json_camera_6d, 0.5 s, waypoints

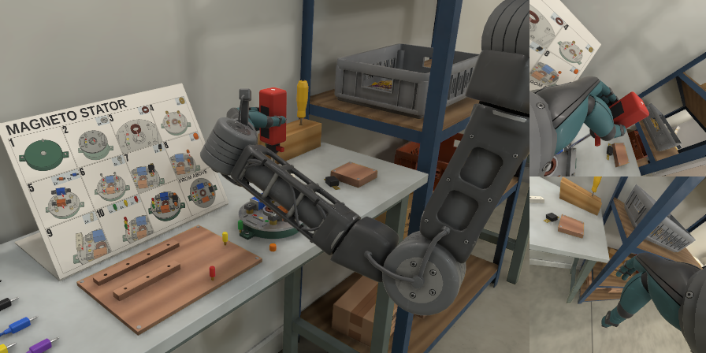R 503 -37 1113, -1 91 41, -27 -40 88, 86, tips 15 -4 125, 24 97 125, 6 98 125, -10 40 66. L 14 -120 1022, 73 -17 66, 68 23 -70, 36, tips 11 -23 123, 21 -73 126, 4 -75 127, -12 -76 122. Base. Camera 529, 1 -91 -41
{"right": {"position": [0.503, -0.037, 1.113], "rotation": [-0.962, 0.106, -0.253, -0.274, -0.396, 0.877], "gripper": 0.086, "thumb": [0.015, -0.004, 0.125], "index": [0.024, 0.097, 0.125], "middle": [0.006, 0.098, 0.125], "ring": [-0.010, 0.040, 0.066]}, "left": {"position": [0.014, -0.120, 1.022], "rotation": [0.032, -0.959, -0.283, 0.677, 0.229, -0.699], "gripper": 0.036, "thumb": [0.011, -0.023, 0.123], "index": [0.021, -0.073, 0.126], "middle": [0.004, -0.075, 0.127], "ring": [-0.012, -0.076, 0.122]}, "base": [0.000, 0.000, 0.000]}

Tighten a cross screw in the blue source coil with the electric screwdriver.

{"right": {"position": [0.502, -0.037, 1.114], "rotation": [-0.962, 0.105, -0.253, -0.274, -0.396, 0.877], "gripper": 0.086, "thumb": [0.015, -0.004, 0.124], "index": [0.024, 0.097, 0.125], "middle": [0.006, 0.098, 0.125], "ring": [-0.010, 0.040, 0.066]}, "left": {"position": [0.013, -0.119, 1.022], "rotation": [0.046, -0.954, -0.296, 0.678, 0.248, -0.692], "gripper": 0.021, "thumb": [0.016, -0.058, 0.110], "index": [0.020, -0.051, 0.120], "middle": [0.004, -0.062, 0.123], "ring": [-0.012, -0.071, 0.121]}, "base": [0.000, 0.000, 0.000]}
